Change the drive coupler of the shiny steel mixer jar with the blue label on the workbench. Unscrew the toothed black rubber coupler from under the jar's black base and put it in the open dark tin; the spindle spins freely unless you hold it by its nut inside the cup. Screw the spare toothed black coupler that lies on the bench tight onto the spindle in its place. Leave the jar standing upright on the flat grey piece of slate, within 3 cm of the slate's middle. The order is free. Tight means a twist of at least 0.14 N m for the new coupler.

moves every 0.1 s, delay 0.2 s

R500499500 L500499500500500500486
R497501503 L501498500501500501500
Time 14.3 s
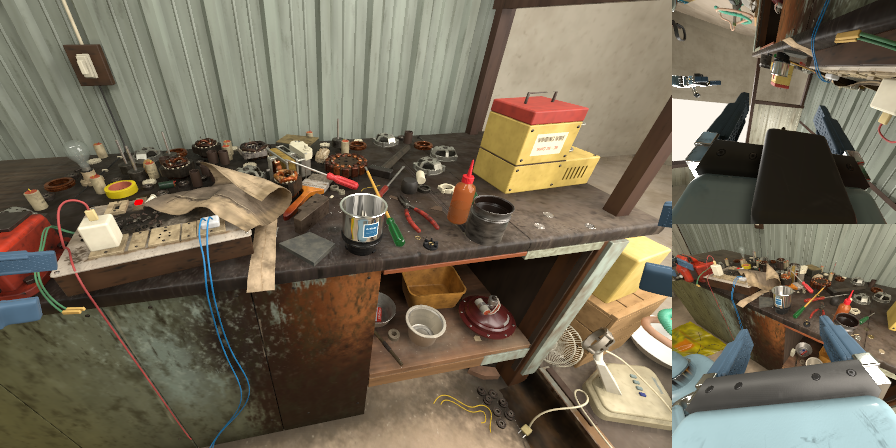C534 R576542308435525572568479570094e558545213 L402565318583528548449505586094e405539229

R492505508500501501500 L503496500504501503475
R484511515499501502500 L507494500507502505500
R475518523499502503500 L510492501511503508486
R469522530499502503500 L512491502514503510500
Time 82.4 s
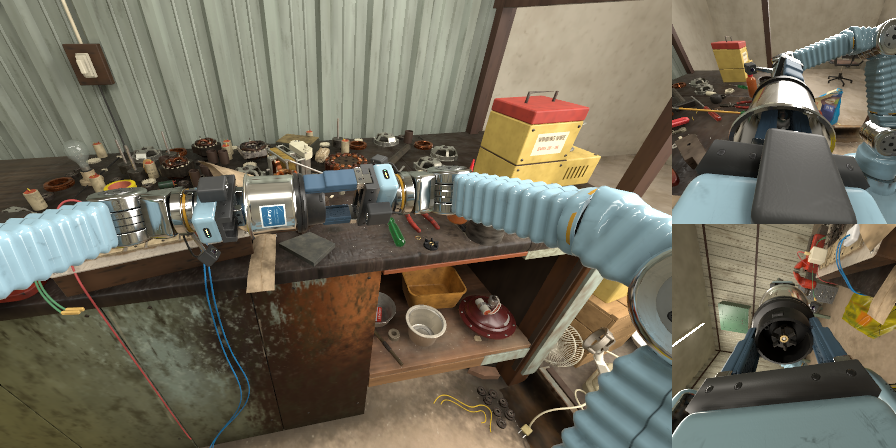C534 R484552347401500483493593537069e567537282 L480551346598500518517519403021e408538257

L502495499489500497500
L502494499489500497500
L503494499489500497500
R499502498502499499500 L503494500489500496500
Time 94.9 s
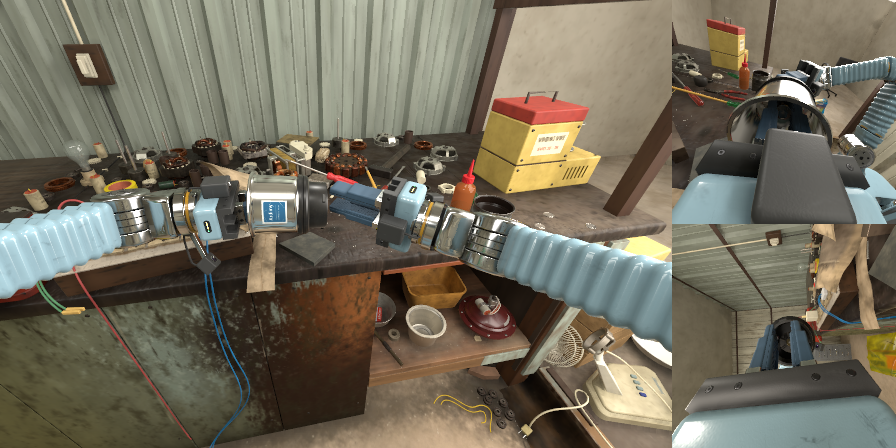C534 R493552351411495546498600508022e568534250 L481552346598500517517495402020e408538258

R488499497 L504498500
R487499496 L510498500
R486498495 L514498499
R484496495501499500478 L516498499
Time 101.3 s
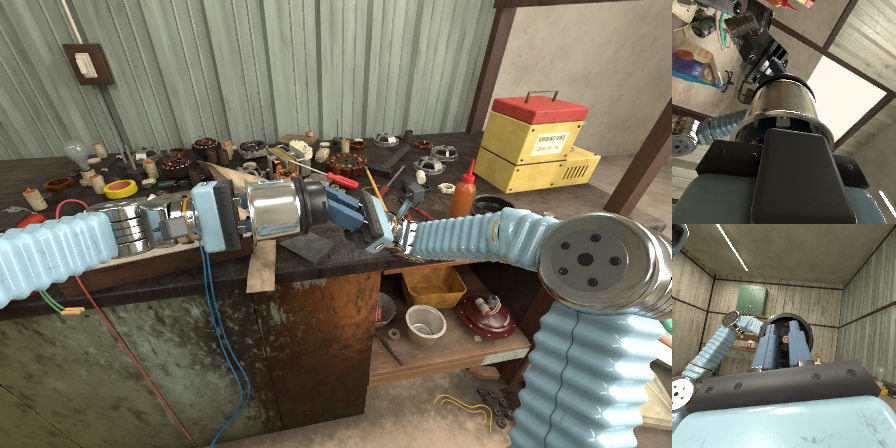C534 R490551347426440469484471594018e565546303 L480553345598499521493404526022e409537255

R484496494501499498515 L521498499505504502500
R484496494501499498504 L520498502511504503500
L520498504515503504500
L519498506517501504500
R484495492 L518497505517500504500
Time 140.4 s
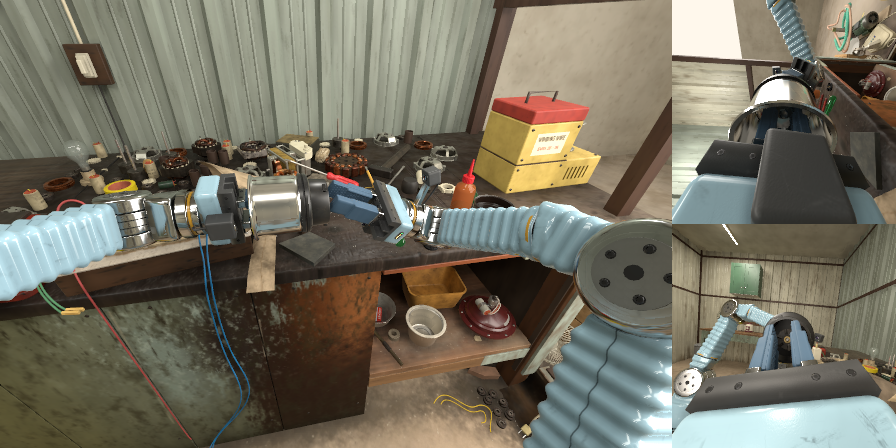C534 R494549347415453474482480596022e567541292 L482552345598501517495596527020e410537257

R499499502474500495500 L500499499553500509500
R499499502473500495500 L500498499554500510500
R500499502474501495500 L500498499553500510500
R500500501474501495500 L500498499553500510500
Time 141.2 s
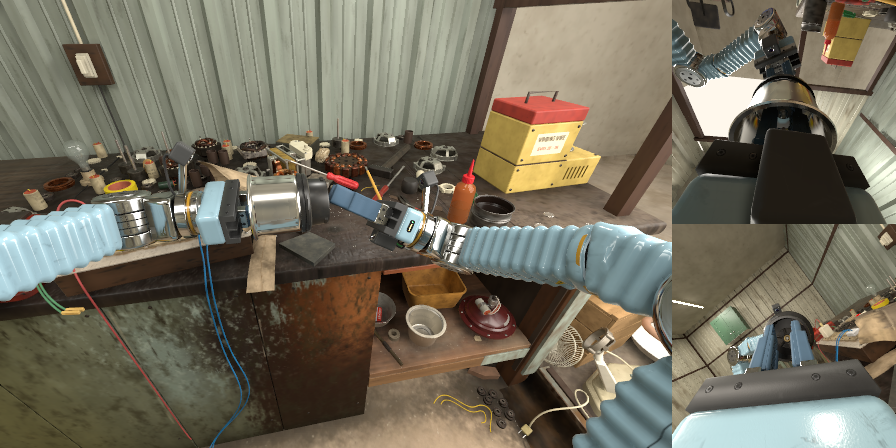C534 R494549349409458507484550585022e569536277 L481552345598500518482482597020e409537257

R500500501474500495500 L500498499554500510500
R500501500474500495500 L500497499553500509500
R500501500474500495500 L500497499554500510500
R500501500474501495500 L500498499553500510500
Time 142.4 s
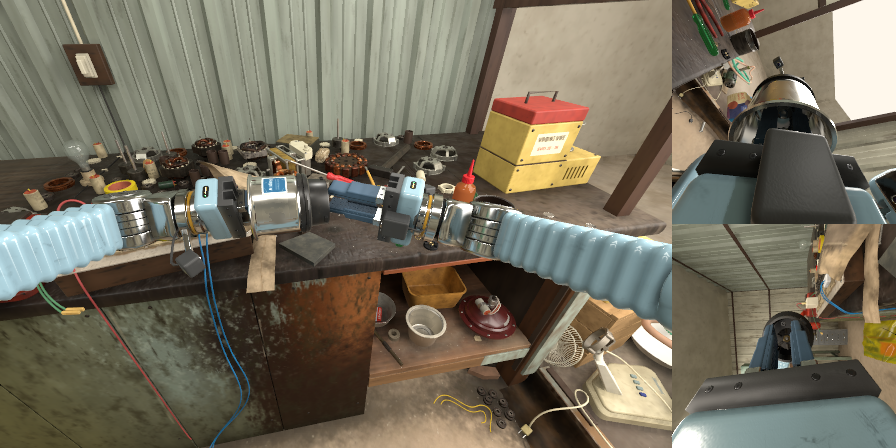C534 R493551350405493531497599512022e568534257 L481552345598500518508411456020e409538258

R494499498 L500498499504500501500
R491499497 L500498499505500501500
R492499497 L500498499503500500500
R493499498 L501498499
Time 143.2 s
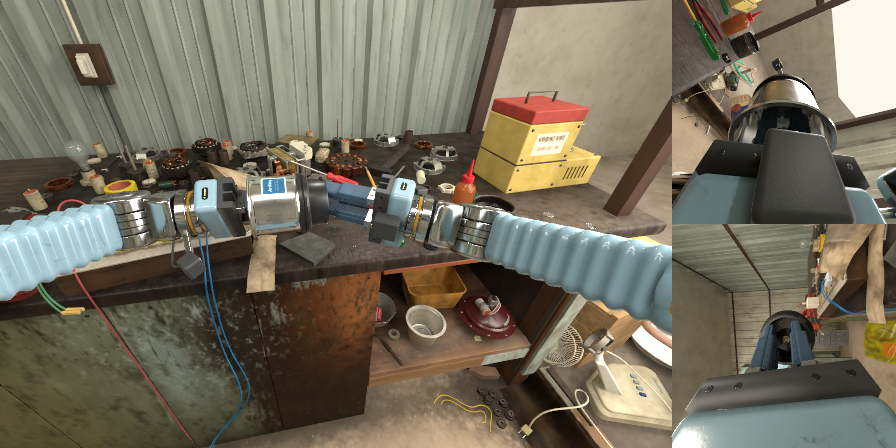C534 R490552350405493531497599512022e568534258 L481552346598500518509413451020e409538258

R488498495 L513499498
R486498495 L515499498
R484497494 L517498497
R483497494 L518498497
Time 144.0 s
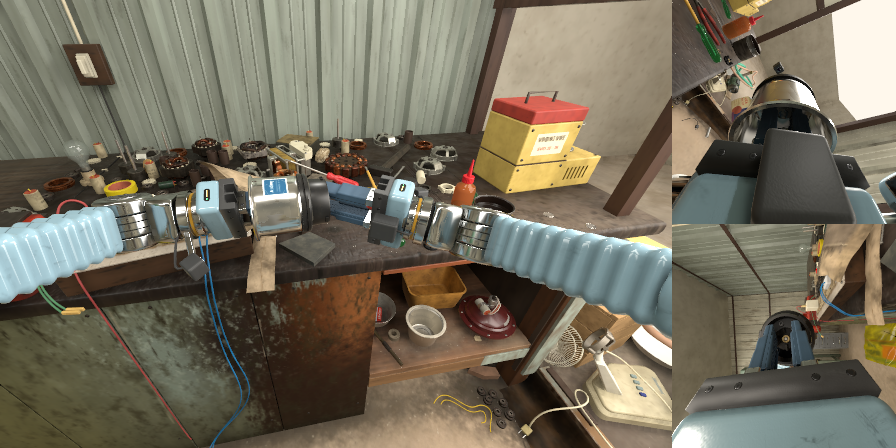C534 R490552351406494534498599512022e568534257 L481552346598500520510413452020e409538257

R483494493522496504500 L518496496443503488500
R483493492542496507500 L518496497442503488500
R483492492555497509500 L518496497441504488500
R483493490561497509500 L518496497438503487500
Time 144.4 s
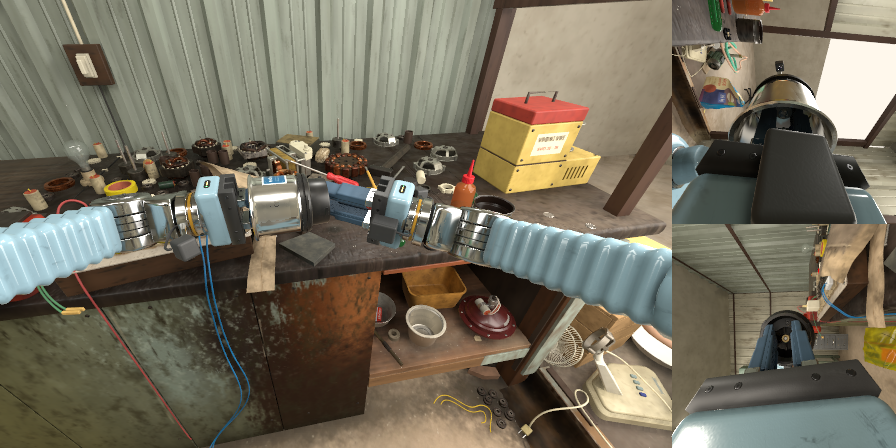C534 R490551350406485532495595529023e569534261 L481552346598500521498400509022e409537256

R484494489563497510500 L518497498436503487500
R484495487564497510500 L518496499436503487500
R484496486564498510500 L518496500435502486500
R484497484563498509500 L518496499435502487500
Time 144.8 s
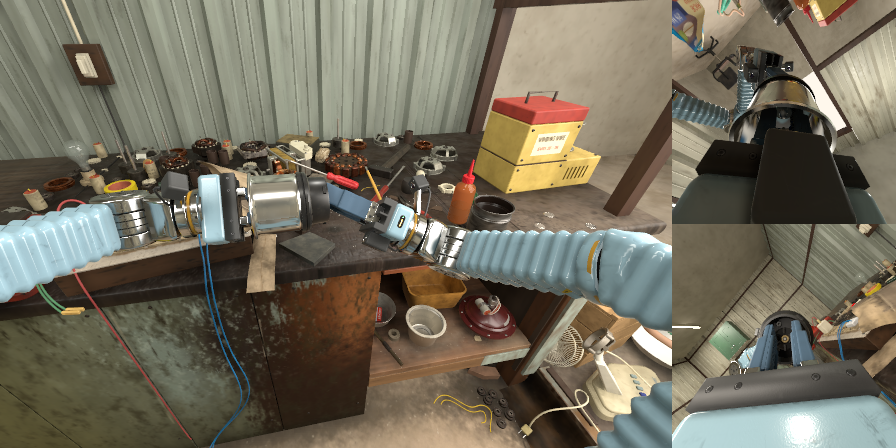C534 R490549349411456506485543589023e568538283 L481552346598501519485443580021e410537257

R484499486548498506500 L518496500433501487500
R484499488525498502500 L518496501434500487500
R484498489510498499500 L518497501435500488500
L518497502435499488500
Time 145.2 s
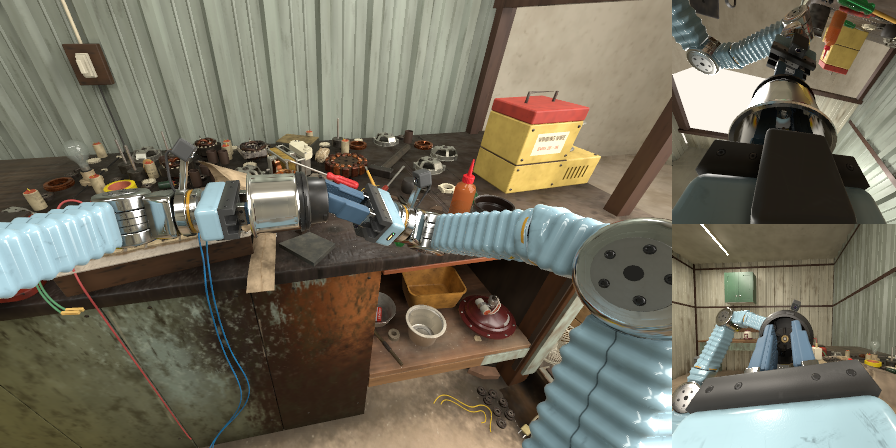C535 R490549347417452473484475596023e566542296 L481552346598501518483528594022e410538258

L518498502434499488500
R484497490 L518499502435499488500
L518498502452499491500
L517498501476499496500
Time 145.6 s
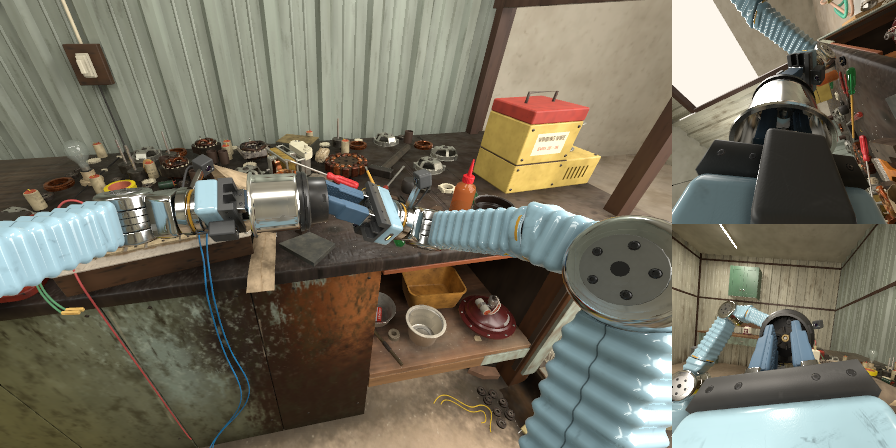C534 R490550347417452472484473595022e566542296 L481552346599500516492587548022e410538259

L517498501491499500500
hold
hold
hold
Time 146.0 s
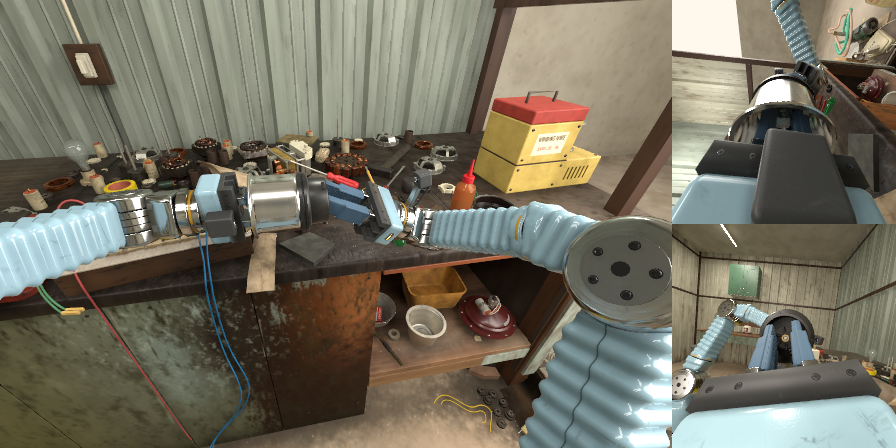C535 R490550347416453472484472595023e566542296 L481552346599500517499600508022e410537258

L517499501490499498500
R485496490 L517499500483499497500
R489496491 L514498499486499498500
R493496492 L510498497
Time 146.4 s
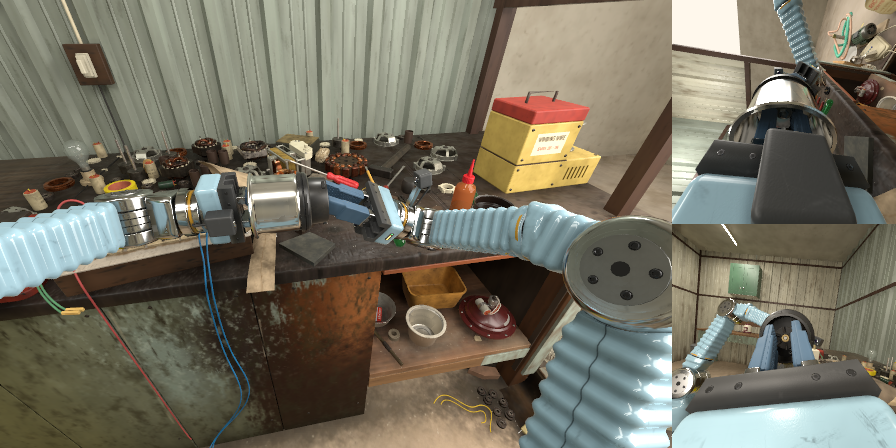C534 R490550347416453472484472595023e566542296 L481552346599499517501600497022e410537258

R498496494 L505498497
R503496496 L500499498499500501500
R508497498
R512497500499500499500 L499499500503500501500
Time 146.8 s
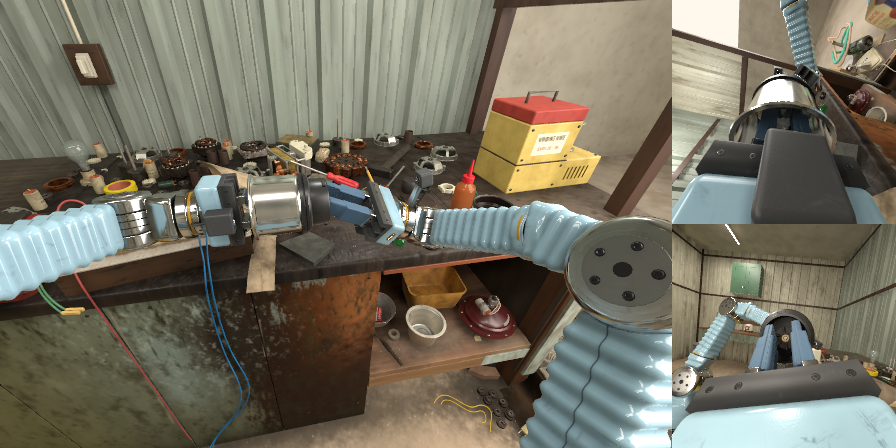C534 R491549346416454470483471594023e566542296 L482552345598500517502600492021e410537257

R510498502490501495500 L500498499521500504500
R505499502481501490500 L500498499541500507500
R501500501476501488500 L500498498552500509500
R500500502476500488540 L499499499554500509500
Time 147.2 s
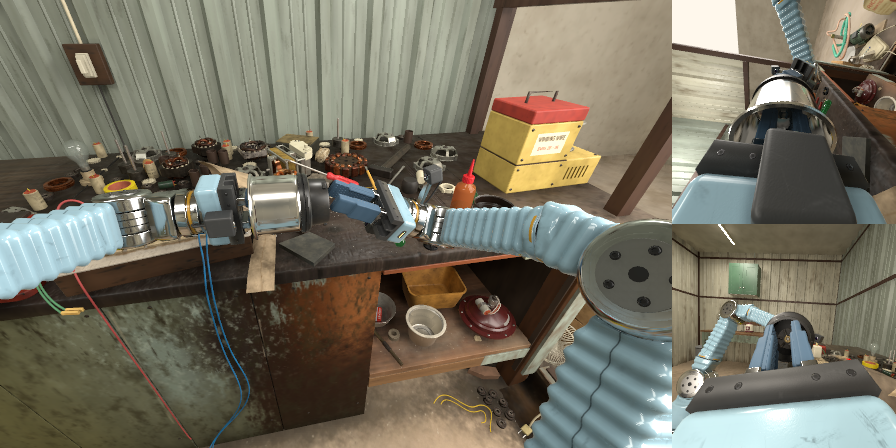C535 R495549347413457477482485597022e568541291 L481552345598501517496598520020e410537257

R499500502475500487540 L499499499554500510500
R499500501475499487540 L500498499554500510500
R499500500475498487540 L501497499554500510500
R499501500476497488537 L500498500553500509500
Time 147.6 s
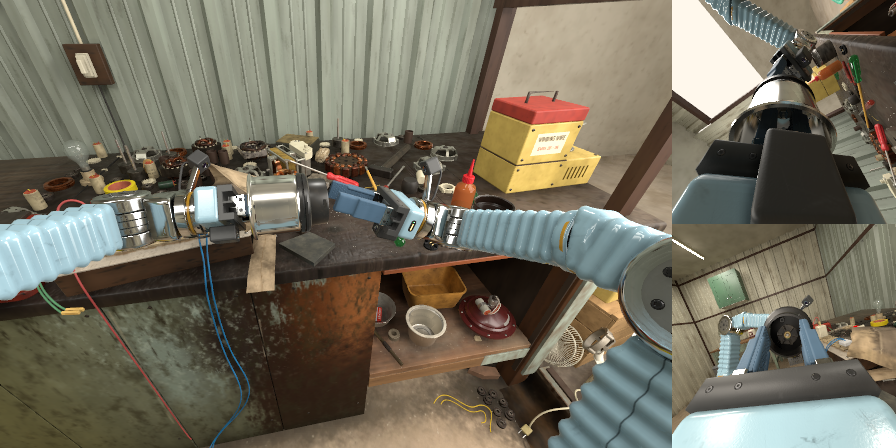C535 R494550348406467490482524595057e569538282 L481552345598501518485554583020e410537257

R499501500476497488500 L500499500554500509500
R499501499475497489500 L500498499554500510500
R499500498475496489500 L500498499554500510500e496502501
R499500498475495489500 L499498499554500510500
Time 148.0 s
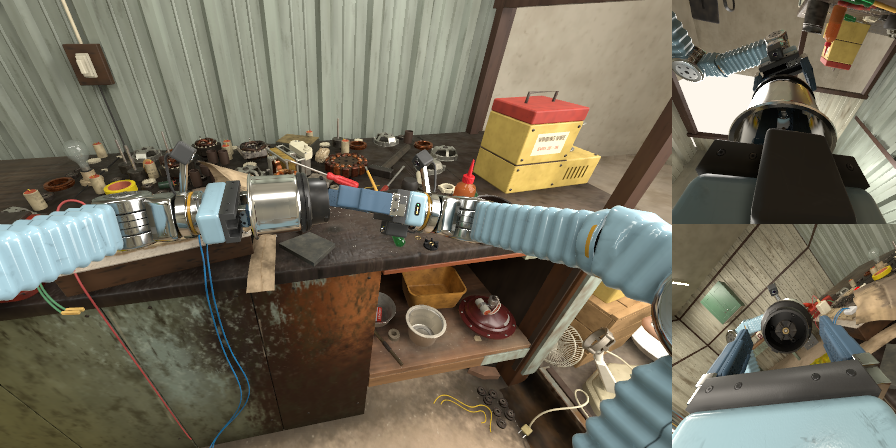C534 R494551348402481495485558580094e569536277 L481552345598500518482479596020e410537257

R499500499475494490500 L499498499554500510500
R500500498474494491500 L501497499555500510500
R500500498474493491500 L501498499555500510500
R499500498474493491500 L500498499555500510500
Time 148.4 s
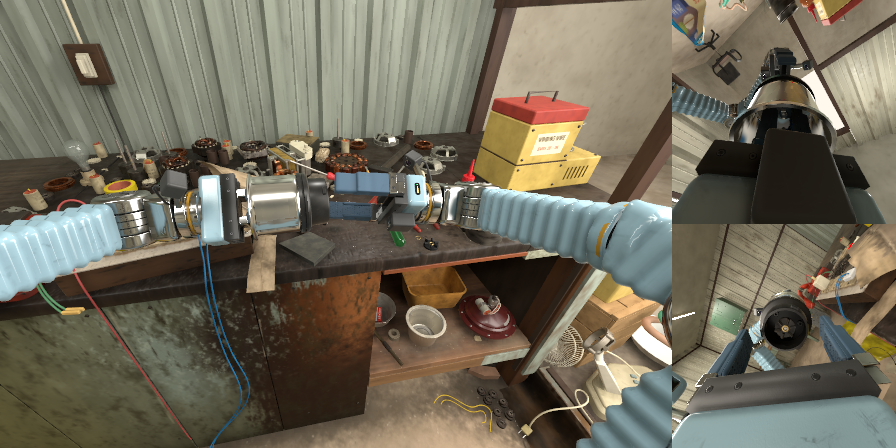C534 R494551348401492493489582556094e569536276 L481552345598500518489421561020e409538257

R499500497474492492500 L499498499555500510500
R499499497476493494500 L500497499551500509500
R499499498485495496500 L500498499532500506500
L500498499513500502500
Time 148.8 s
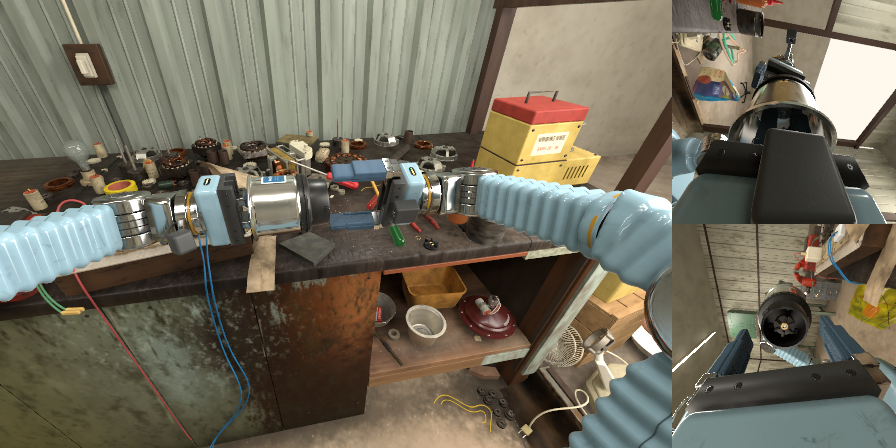C534 R493552347401499483496598517094e568537280 L481552345598500518503402479020e409538257

R500498498499500500500
hold
hold
R493499498
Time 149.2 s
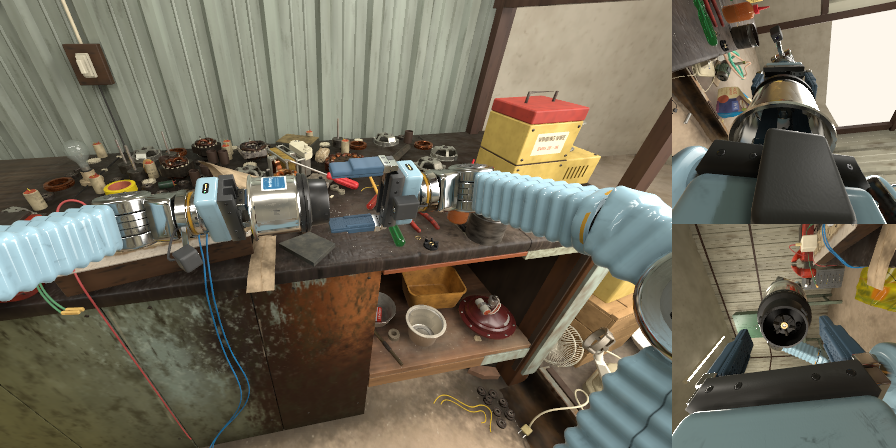C534 R493552347402500482497599512094e568537281 L481552345598499518505405468020e409538257

R485499497501500500491
R482498496
R484498496500500500500
R486499496
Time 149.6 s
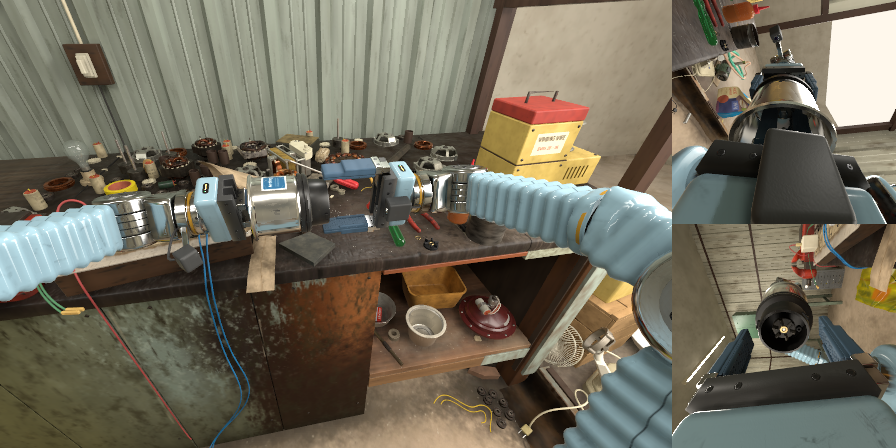C534 R489552346402500481497599512085e567537281 L481552345598499518505405468020e409538257

R489499497
R493499497 L501498499
R495498497500500500460 L504498499
R496498497500499501460
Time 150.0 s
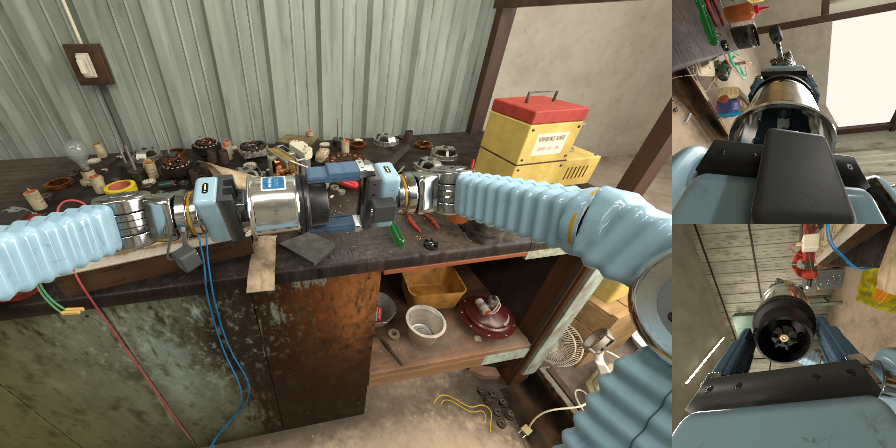C534 R484552346402500482498599512085e567537281 L481552345598500518506405468020e409538257

R496498497500499501460 L506498499
R495497498500499501460
R495497497500499501490 L506497499
R493498496500500501490 L508498499
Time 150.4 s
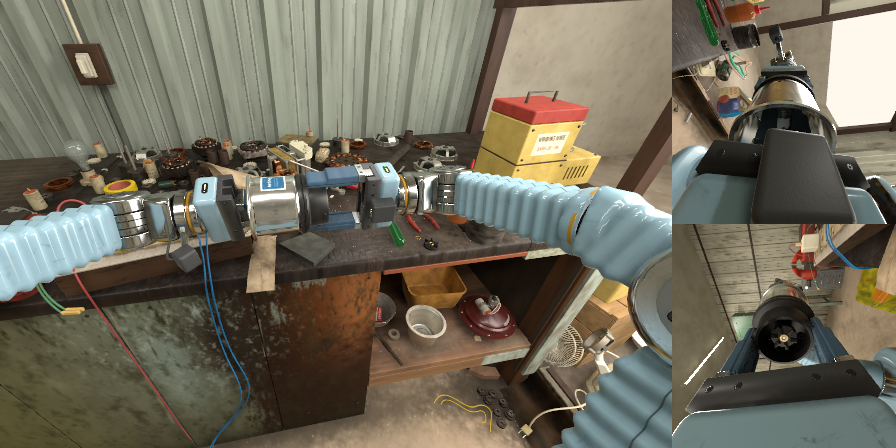C534 R485552346402500482498599512071e567537282 L481552346598500518506405468020e409538257

R491498496500500501490 L510498499500501500500
R490497496 L512498500
R488497495 L513497500
hold
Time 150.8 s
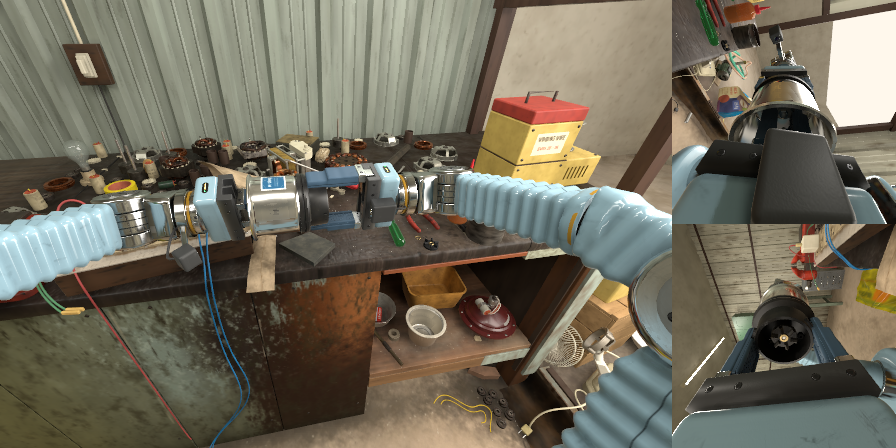C534 R485552346402500482498599512070e567537282 L481552346598500518506405468020e409538258

L513498498
hold
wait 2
L512498499499498505500
L512498499498497510500
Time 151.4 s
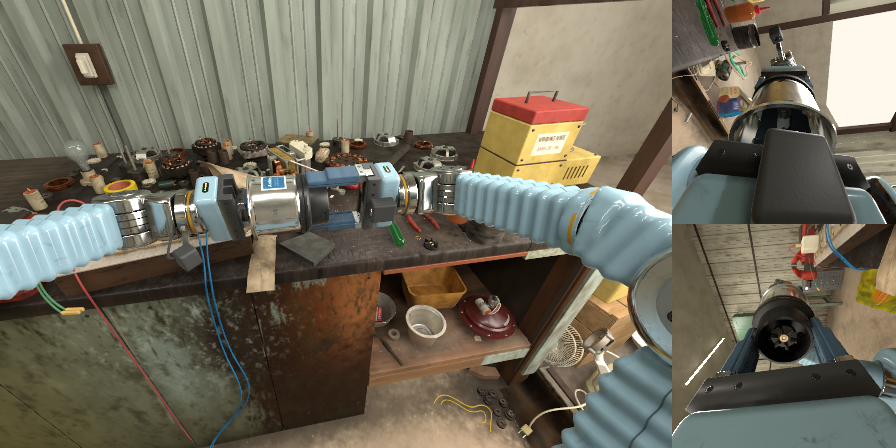C534 R485552346402500482498599512070e567537282 L481552346598500518506405468020e409538258

L511499499497496514500
L511500500495495514500
L511500501492496509500
L511500501489498504500
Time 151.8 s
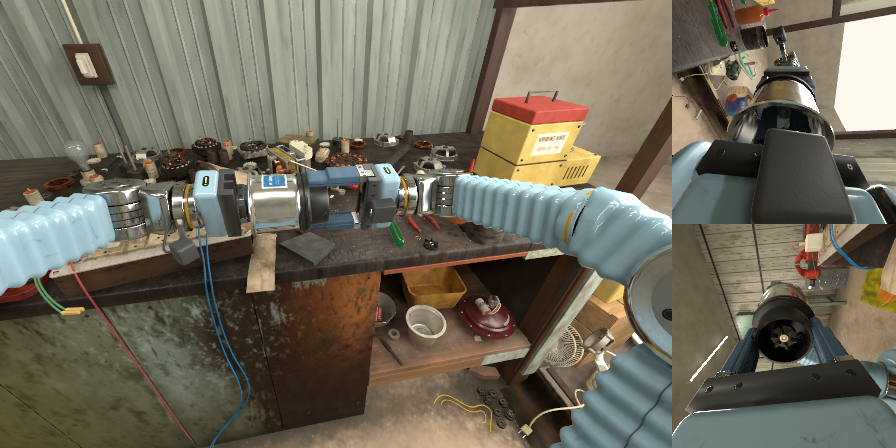C534 R485552346402496481494599511070e567537282 L481552346597512521518406472021e410537254

L511500502487499501500
L512500502486499500500
L512499502486499499500
L512499502487499499500
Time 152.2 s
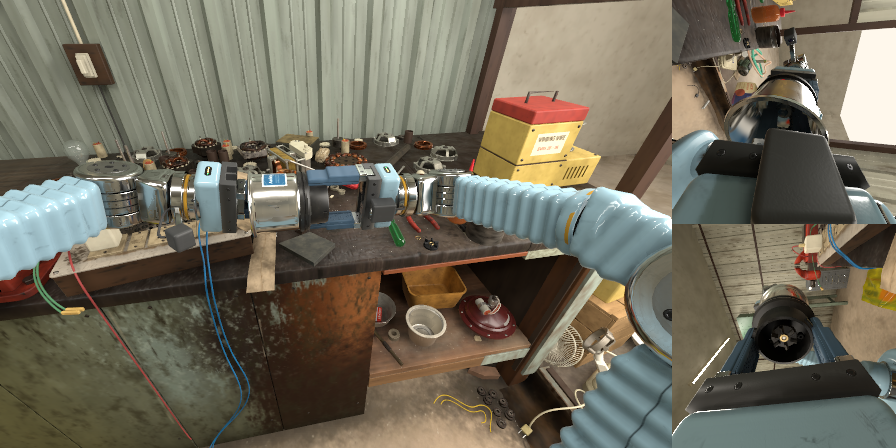C534 R485552347401497483495600509070e567537282 L480552346596519521523404483020e410537255

L511499502490499499500
hold
hold
hold
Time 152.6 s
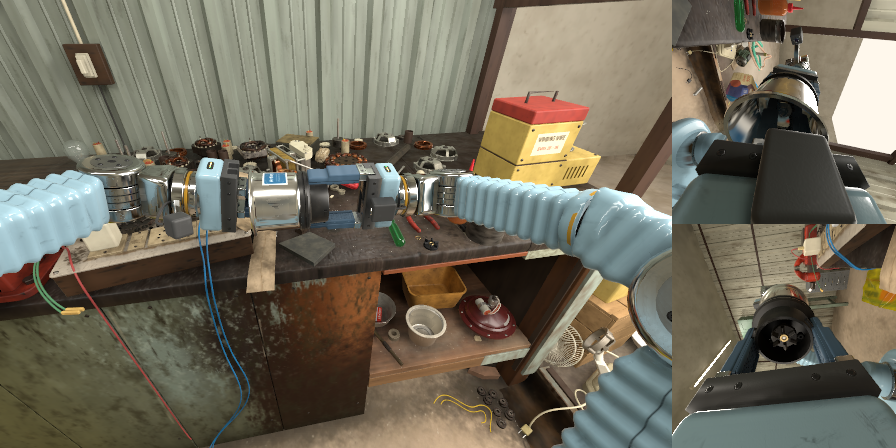C534 R485552347401497484496600508070e567537282 L481552346596520518522403493020e410537257

R487499490 L513499502496498498500
R486499490 L515499502495499495500
R484499490 L516498502495499493500
R483498489 L517498502496499492500
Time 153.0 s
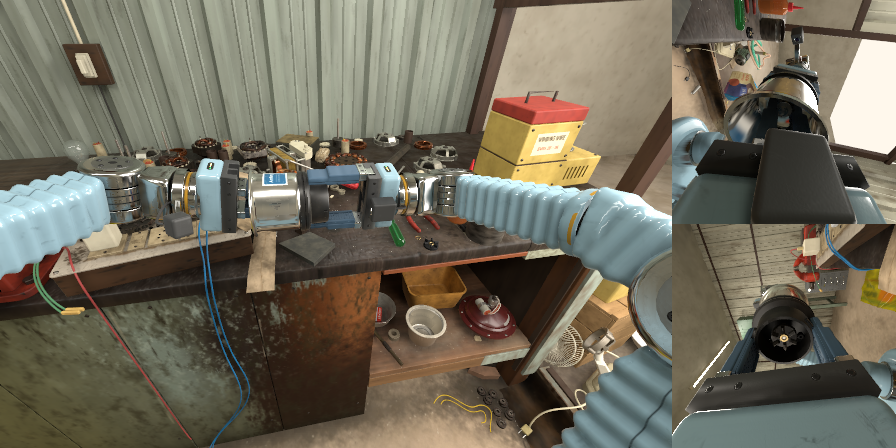C534 R485552347401498484497600508070e567537282 L481552346596519518520402494020e410537257

R483498489 L517497502497499492500
L517497502497499492500
L517497502497499493500
L517496501497500493500
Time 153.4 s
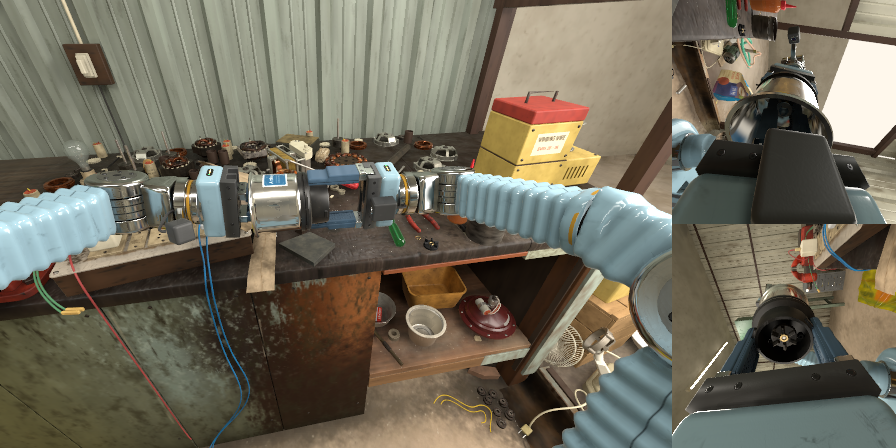C534 R485552348401500484499600508070e567537281 L481552346598511518512401495020e409538257

L517496501
hold
hold
L517496501495500496500
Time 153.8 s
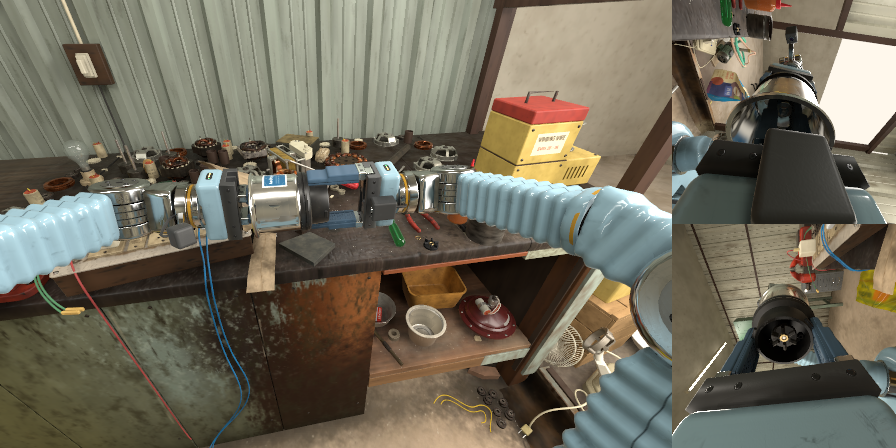C534 R485552347401501485499600509070e567537281 L481553346598508518509400495020e409538258

L517496501493500496500
L517496501491500495500
L517496501491500495500
hold
hold
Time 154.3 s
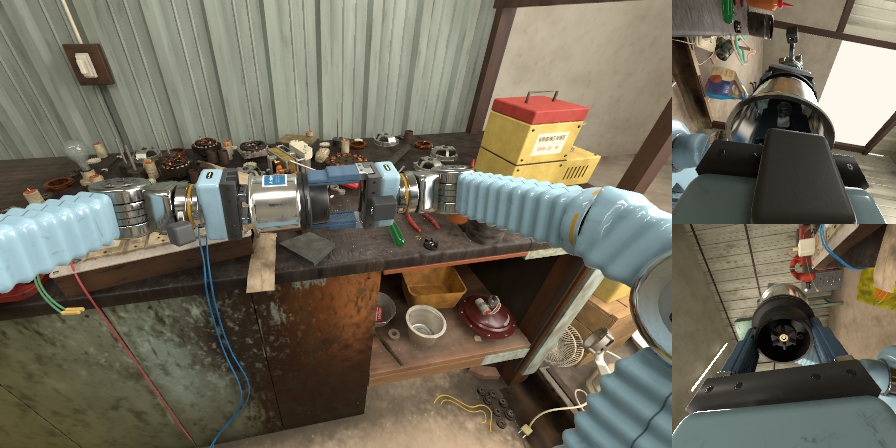C534 R485552347401501484500600507070e567537281 L481553346598508517508400500020e409538258

hold
L518496498
L518496495497500498500
L518496493
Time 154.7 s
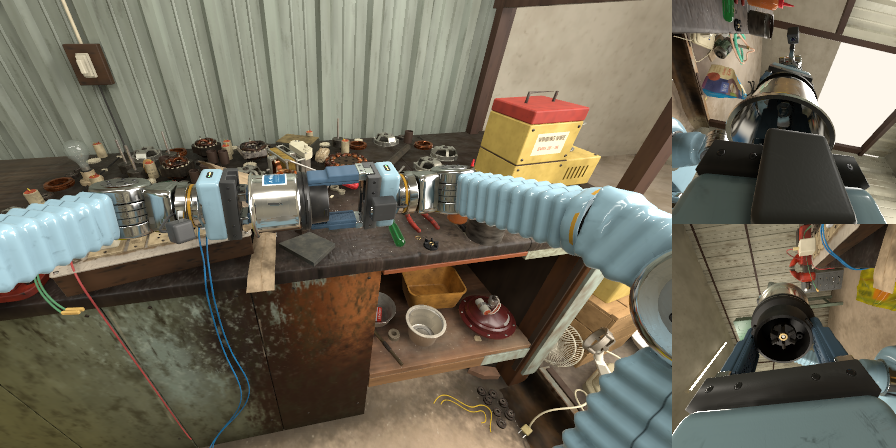C534 R485552347401501484500600508070e567537281 L481553346598507518507400501020e409538258

L519496493495501497500
L519497493493501497500
L520497493492502496500
L520496494492503495500
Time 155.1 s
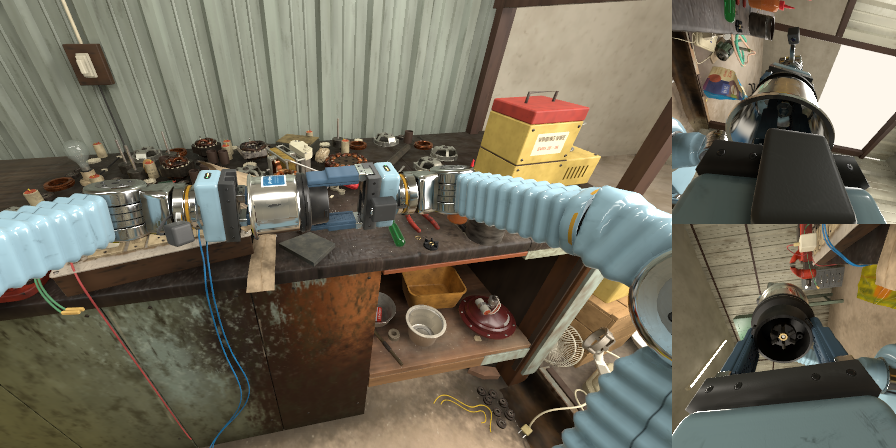C534 R485552346402500482499600507070e567537282 L481552345598509520508400502020e410537255

L520496495492503494500
hold
hold
hold
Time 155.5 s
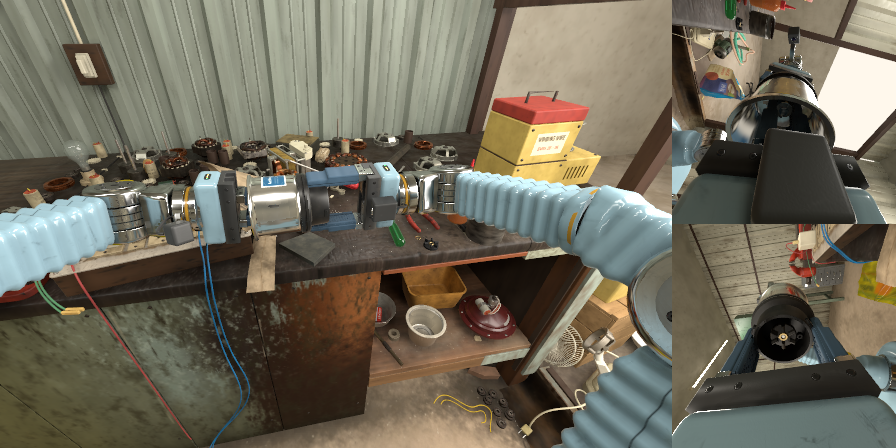C534 R485552346402501481500600506070e567537282 L481552345598508520507400505020e410537255

L519496498498503498500
L518497500501503500500
R486497495 L515497500501503500500
R489497495 L512498498500502500500
R492497495 L509498497
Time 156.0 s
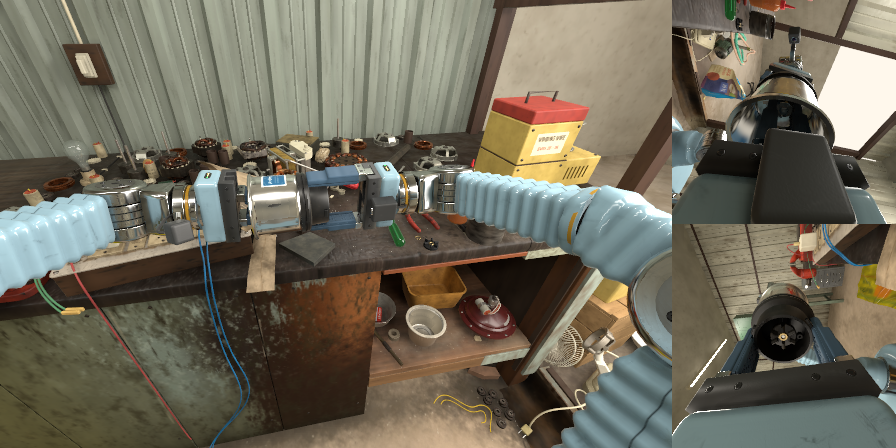C534 R485552346402500482498600509070e567537281 L481552345598509519508400503020e410537256

R495497496503498501524 L506498497499501500500
R497497497502499501500 L504498497
R499498498 L502498497
L501497498
